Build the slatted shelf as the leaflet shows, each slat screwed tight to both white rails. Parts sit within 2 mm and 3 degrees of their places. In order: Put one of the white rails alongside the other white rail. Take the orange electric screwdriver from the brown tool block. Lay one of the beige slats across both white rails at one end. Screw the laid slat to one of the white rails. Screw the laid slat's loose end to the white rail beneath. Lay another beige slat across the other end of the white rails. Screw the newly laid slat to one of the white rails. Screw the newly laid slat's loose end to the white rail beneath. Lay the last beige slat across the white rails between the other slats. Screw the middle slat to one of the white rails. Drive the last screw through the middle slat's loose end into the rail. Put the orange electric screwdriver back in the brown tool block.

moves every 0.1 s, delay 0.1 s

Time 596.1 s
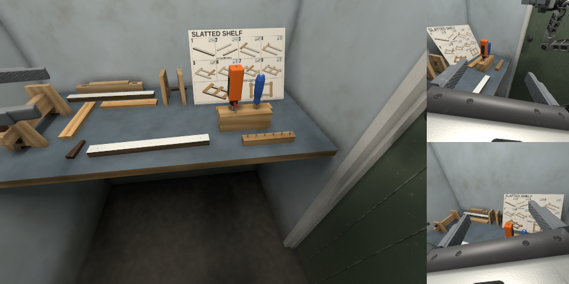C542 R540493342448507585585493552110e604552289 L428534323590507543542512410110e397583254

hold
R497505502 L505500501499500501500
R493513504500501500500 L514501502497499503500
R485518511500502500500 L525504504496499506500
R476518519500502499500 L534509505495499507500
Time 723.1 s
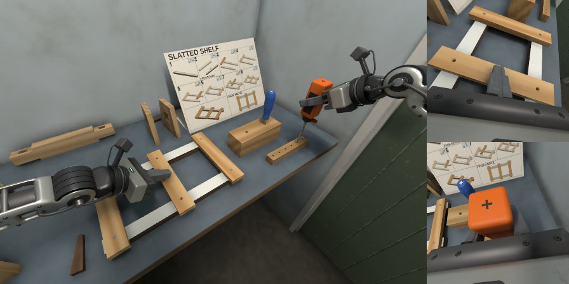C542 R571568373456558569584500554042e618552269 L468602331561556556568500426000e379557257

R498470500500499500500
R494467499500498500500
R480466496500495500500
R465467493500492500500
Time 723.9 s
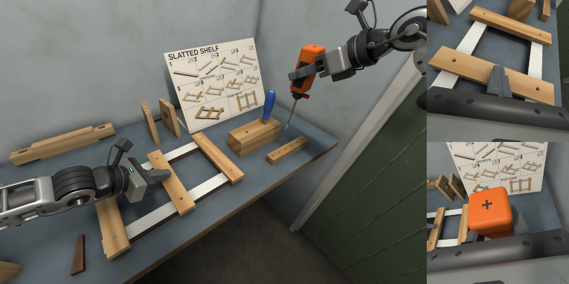C542 R552545370447558562576500565042e613548280 L468602331561556556568500426000e379557257

R447491489500489500500
R447492489500489500500
R446494489500489500500
R446495488500489500500
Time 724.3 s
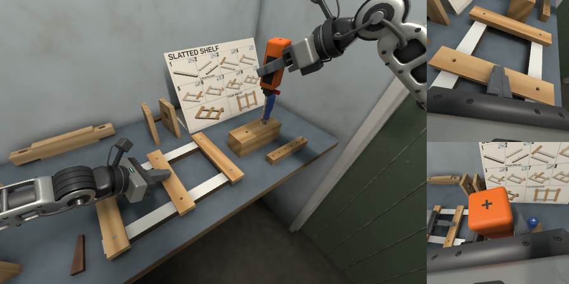C542 R532542366439558554566500575042e604548290 L468602331561556556568500426000e379557257

R446496488500488500500
R447497488500488500500
R447499489500489500500
R447500489500489501500
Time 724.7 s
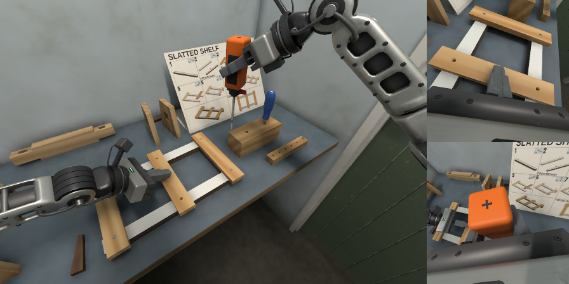C542 R506540360430558541550500587042e591547299 L468602331561556556568500426000e379557257

R447501488500489501500
R447502488500489500500
R447504488500490500500
R448506489500490500500
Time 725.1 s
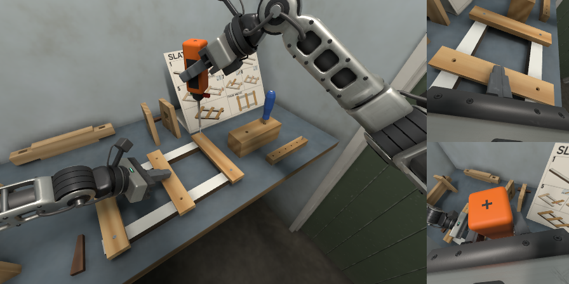C542 R482541355424558528535500594042e576546306 L468602331561556556568500426000e379557257

R449510489500490500500
R451513489501491500500
R458518490500492501500
R467522493500493501500
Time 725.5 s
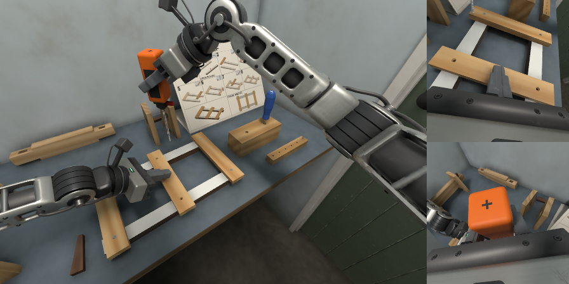C542 R460545350420558517521500598042e559546309 L468602331561556556568500426000e379557257

R479524496500495500500
R490524498
R497520499
R500514500
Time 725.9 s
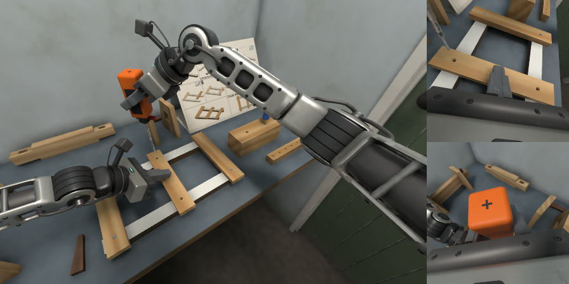C542 R449555348419558511513500599042e552550308 L469602331561556556568500426000e379557257

R501507500
hold
hold
hold
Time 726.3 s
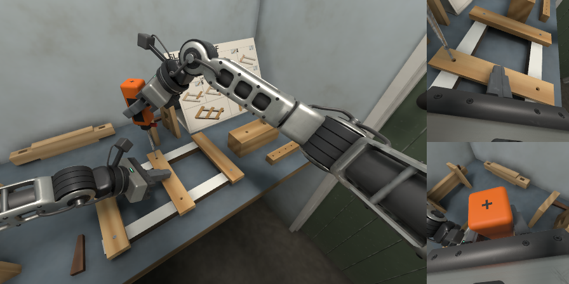C542 R449559348419558511513500599042e552552308 L468602331561556556568500426000e379557257

hold
hold
R500500501
hold
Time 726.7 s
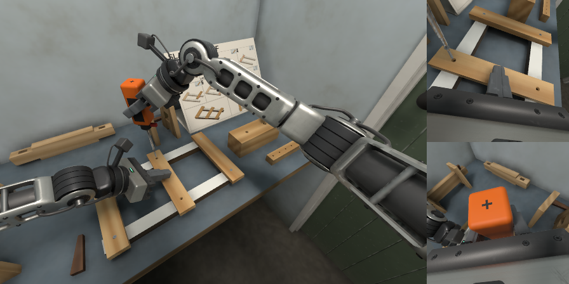C542 R449559348419558511513500599042e552552308 L468602331561556556568500426000e379557257

hold
hold
R500501500
R500503500
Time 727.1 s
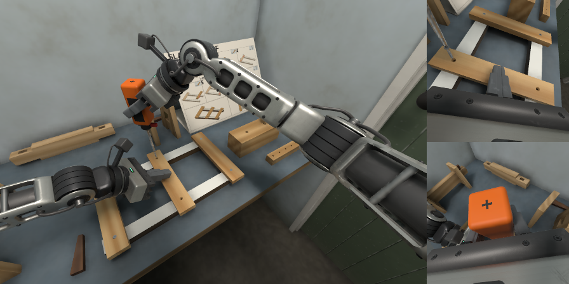C542 R449559348419558511513500599042e552552308 L468602331561556556568500426000e379557257

R500506500
R500507500
R500508500
R500508500
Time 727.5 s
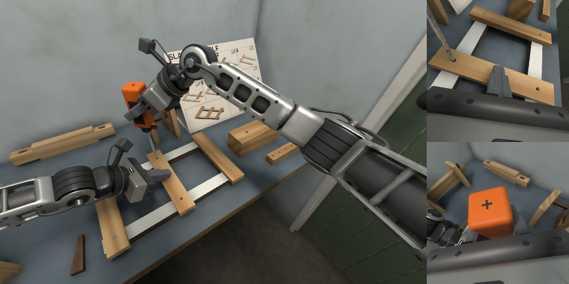C542 R449561348419558511513500599042e552554307 L468602331561556556568500426000e379557257

R501506500
R501504500
R500503500
R500503501
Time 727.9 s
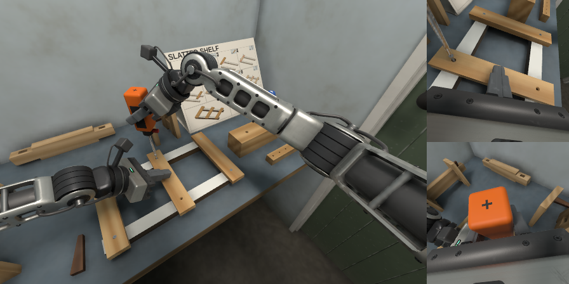C542 R449564348419558511513500599042e552555307 L468602331561556556568500426000e379557257

hold
hold
R501503500
R501504500
